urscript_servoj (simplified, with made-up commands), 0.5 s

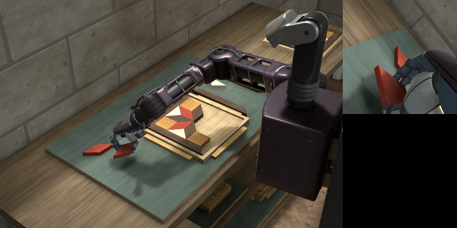R joints 81 27 -99 95 43 -66 77, 568 -28 897, 0 0 -100, 100 9 0, 35, tips 12 13 104, 21 61 105, 6 61 105, -8 34 50, -18 33 45. Torso joints 671. Base. Camera -150 959 1924, 39 -70 -60, -88 -48 -1
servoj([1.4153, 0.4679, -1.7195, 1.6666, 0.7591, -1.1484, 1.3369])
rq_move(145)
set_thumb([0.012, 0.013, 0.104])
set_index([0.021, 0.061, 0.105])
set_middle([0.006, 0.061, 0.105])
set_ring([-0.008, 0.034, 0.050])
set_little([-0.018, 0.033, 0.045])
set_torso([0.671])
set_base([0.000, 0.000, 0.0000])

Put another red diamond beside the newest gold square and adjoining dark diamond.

servoj([1.5319, 0.9484, -1.8500, 1.9497, 1.0884, -0.7161, 0.5674])
rq_move(192)
set_thumb([0.013, 0.026, 0.102])
set_index([0.019, 0.054, 0.104])
set_middle([0.005, 0.056, 0.103])
set_ring([-0.009, 0.035, 0.048])
set_little([-0.018, 0.034, 0.044])
set_base([0.000, 0.000, -0.0003])
